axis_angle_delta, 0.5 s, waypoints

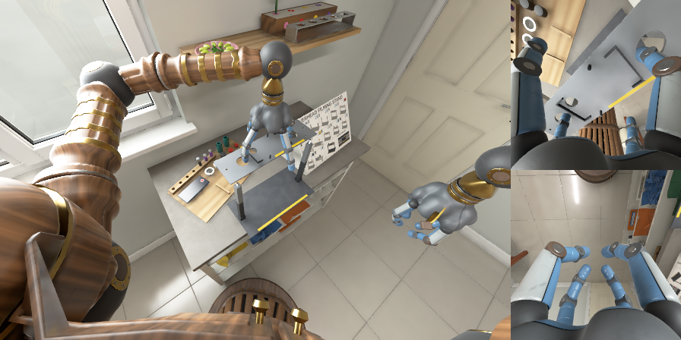R 426 -410 249, 0 0 -100, 100 2 0, 38, tips 0 -29 179, 28 0 179, 0 29 178, -28 0 179. L 584 67 334, 0 0 -100, 75 -67 0, 176, tips 0 99 180, 116 0 177, 0 -97 180, -121 0 175. Base. Camera 110 14 808, 60 13 -79, 21 -98 0

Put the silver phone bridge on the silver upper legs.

right position: 0.0 0.0 0.0; gripper: 3.8; thumb: 0.0 0.0 0.0; index: 0.1 0.0 0.0; middle: 0.0 -0.1 -0.1; ring: 0.1 0.0 0.0
left position: -1.9 -4.0 -1.3; rotation: -0.39 0.26 -0.89 0.8; gripper: 16.2; thumb: 0.0 -3.5 0.2; index: 0.1 0.0 0.0; middle: 0.0 5.1 -0.1; ring: 0.0 0.0 0.0
base: 0.0 0.0 0.0
